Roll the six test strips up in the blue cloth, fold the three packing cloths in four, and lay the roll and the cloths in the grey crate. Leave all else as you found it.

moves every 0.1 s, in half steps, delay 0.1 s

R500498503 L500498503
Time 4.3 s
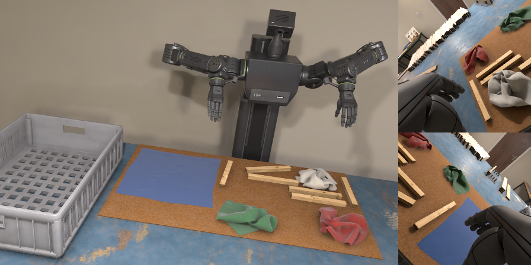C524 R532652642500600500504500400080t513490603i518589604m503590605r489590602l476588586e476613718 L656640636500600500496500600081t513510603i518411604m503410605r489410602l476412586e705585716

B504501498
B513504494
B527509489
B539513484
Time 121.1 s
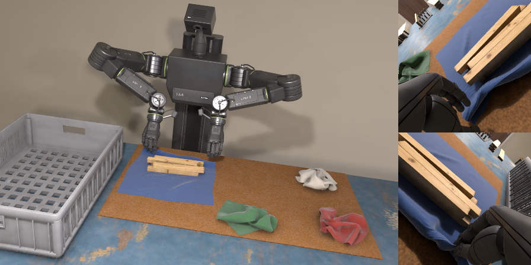C524 R470691625501600506492506400000t513536604i518543606m504541606r490538602l477540591e407609663 L529686623501599512508488599029t512482604i517440605m504439605r490439602l477437592e603617652

R498498469 B485500501
R498498469 B485500500
R496500470 B486500500
R497500473 B489500500
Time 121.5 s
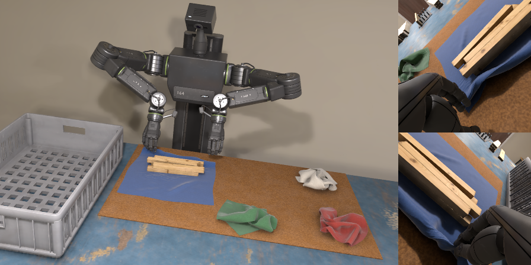C524 R471691625501600506492506400000t513536604i518543606m504541606r490538602l477540591e409609668 L530686629501599512508488599029t512482604i517440605m504439605r490439602l477437592e603617658

R496500478e508496496 B492500500
R498498486 B495501500
hold
R500498500
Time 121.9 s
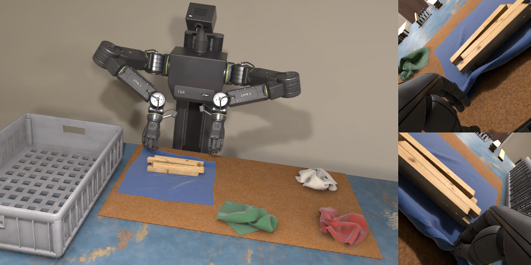C524 R470691625501600506492506400000t513536604i518543606m504541606r490538602l477540591e410609671 L530686633501599512508488599029t512482604i517440605m504439605r490439602l477437592e603617661

hold
hold
hold
hold
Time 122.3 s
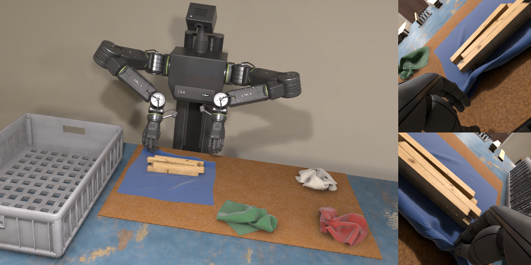C524 R470691625501600506492506400000t513536604i518543606m504541606r490538602l477540591e410609671 L530686633501599512508488599029t512482604i517440605m504439605r490439602l477437592e604617662

hold
L498508499500498500500
L496516495
L495524494497496500500
L494526491497494500500
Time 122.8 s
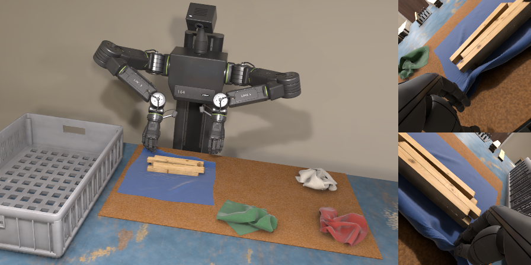C524 R470691625501600505492506400000t513536604i518543606m504541606r490538602l477540591e410609671 L530687632501599512507488599029t512482604i517440605m504439605r490439602l477437592e603617661

L494528491497494500500
L494526488
L494520484499496502500
L496512478
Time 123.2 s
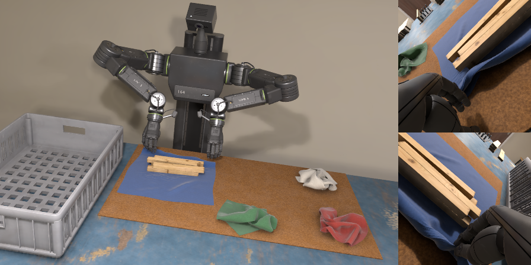C524 R470691625501600505492506400000t513536604i518543606m504541606r490538602l477540591e410609671 L529692630501599511504489599029t512482604i517440605m504439605r490439602l477437592e601620659

L497508473
L497504473498500499500
L497506476
L498506482
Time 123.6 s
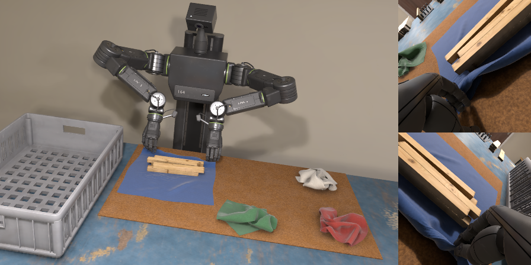C524 R470691625501600505492506400000t513536604i518543606m504541606r490538602l477540591e410609671 L528694626500599511503489599029t512482604i517440605m504439605r490439602l477437592e599622658

L500506490
hold
hold
Li500497500
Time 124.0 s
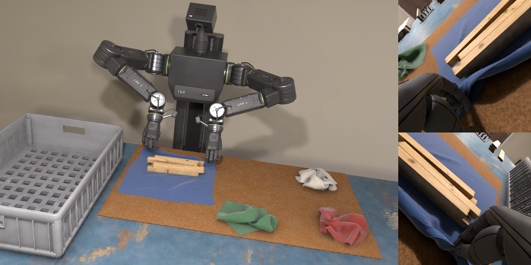C524 R470691625501600505492505400000t513536604i518543606m504541606r490538602l477540591e410609671 L528695623501599510503490599028t512482604i517442605m504440605r490439602l477437592e599622657

hold
L500502503i501496500
R500500503 L503502510i501496501m500498501
R501502506e493514500 L506500516e503496502
R501502506497500500500e490522500 L508502523i500497501e507496505
R500504507e487526501 L509502526
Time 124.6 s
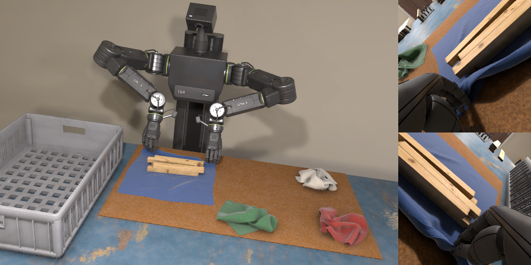C524 R471691625501600505492506400000t513536604i518543606m504541606r490538602l477540591e410609671 L528695624500600510503490599031t512482604i518438605m504439605r490439602l477437592e599622658

R500502507494500501500 L509504529m499500500
R501504508 L511504530i500502500
R503504507 L511504530i500503500
R501504508497500500500 L511504530m500501500
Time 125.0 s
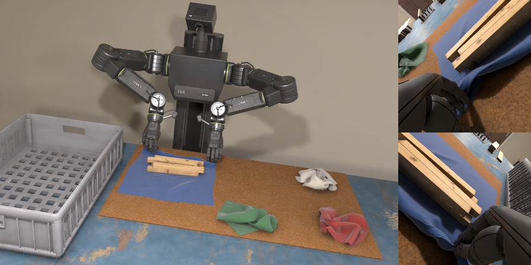C524 R470692626501600503492503400000t513536604i518543606m504541606r490538602l477540591e408612671 L529695628500600509503491600032t512482604i518435606m503438606r490439602l477437592e601622659

R501504508 L509504529i499504500
R500504507496500499500 L509504529i499505499
R501504506 L509504529
R501504506497500500500 L510504527i500504499
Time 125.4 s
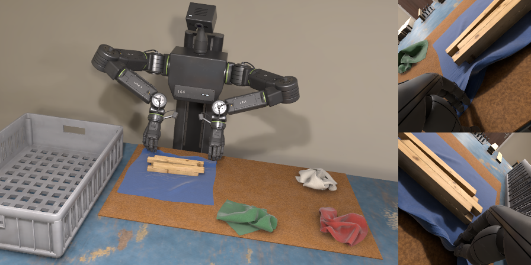C524 R471693627500600502492502400000t513536604i518543606m504541606r490538602l477540591e408613671 L531695632500600509503491600031t512482604i518437606m503439606r490439602l477437592e603622660

R501502506 L509502526
R501502506497500500500 L508502523i500500501
Li500499501m501500500
hold
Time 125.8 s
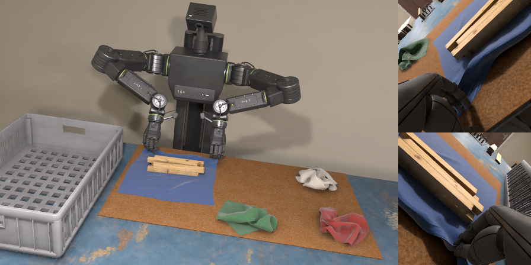C524 R471693627500600501492501400000t513536604i518543606m504541606r490538602l477540591e408614671 L532695636500600509503491600029t512482604i517441605m503439605r490439602l477437592e604623661

Li500499500
hold
Lm499500500
Lt500503500i500497500m499497500r500497500l500497500
L500492503i500496500
L500480503i500496500m500497500
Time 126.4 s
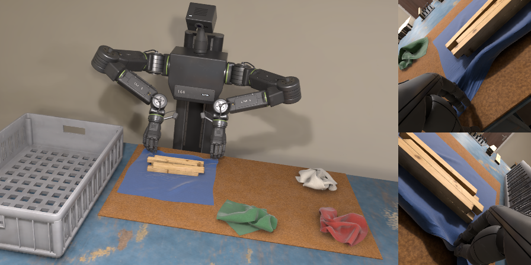C524 R471693628500600500492500400000t513536604i518543606m504541606r490538602l477540591e408614671 L533695637500600510503490599031t512482604i518439605m503439605r490438602l477437592e605623661

L500472500500508500500m500498500
L498468496499518502500e512478514
L498476496499528502500i500501500m500501500e517480517
L497482493499534502500m500501500
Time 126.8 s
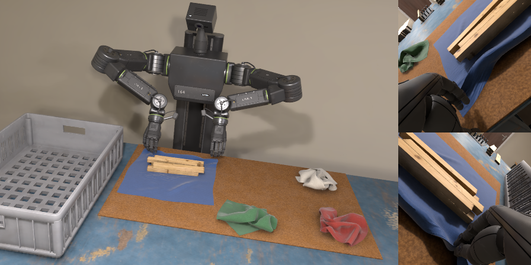C524 R471694627500600500492500400000t513536604i518543606m504541606r490538602l477540591e408614671 L533691636501600510507490599036t512485604i518435605m503436605r490436602l477434592e606621663

L497490493498536503500
L497494493498538503500
L497496493496538502500
L499496494496540502500
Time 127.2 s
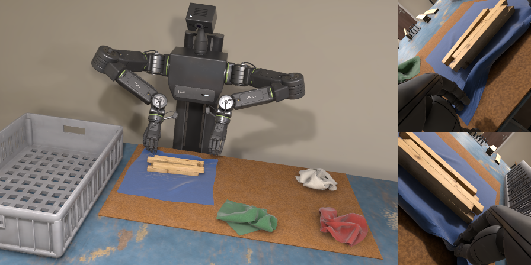C524 R471693627500600500492500400000t513536604i518543606m504541606r490538602l477540591e408614671 L532689635501600509527491596036t512485604i518436605m503436605r490436602l477434592e609619666

L497496493496540502500
L497496493498540503500
L497498493498538503500e507492510
L497498493498538503500
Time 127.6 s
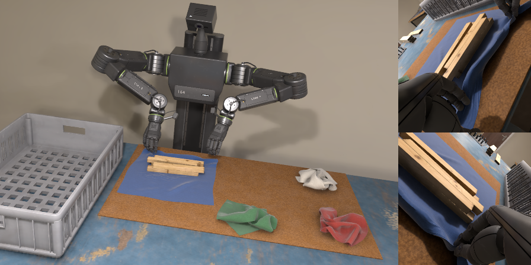C524 R471693628500600500492500400000t513536604i518543606m504541606r490538602l477540591e408614671 L532689633502600506550493587036t512485604i518436605m503436605r490436602l477434592e612619669

L498498496496538502500
L496498495496538502500
L498500496497538500500
L497500493499538502500
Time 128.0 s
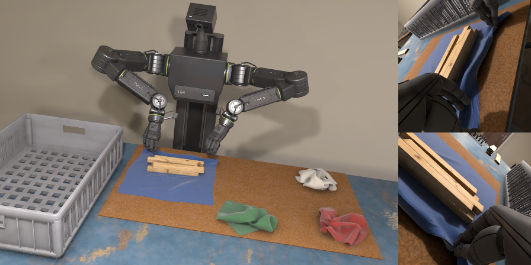C524 R471693627500600500492500400000t513536604i518543606m504541606r490538602l477540591e408614671 L531688632502600504568496573036t512485604i518436605m503436605r490436602l477434592e614618670

L497500493499540502500e504508501
L497502493498540503500
L499502494496538502500
L499504494496538502500
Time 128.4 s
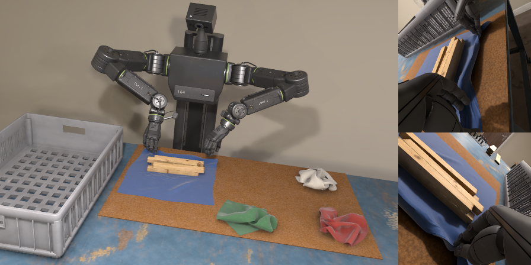C524 R471693627500600500492500400000t513536604i518543606m504541606r490538602l477540591e408614671 L531689631502600503583497555036t512485604i518436605m503436605r490436602l477434592e614618670

L498504496496536502500
L496506495498534503500
L498508496499530502500
L497512498497526500500
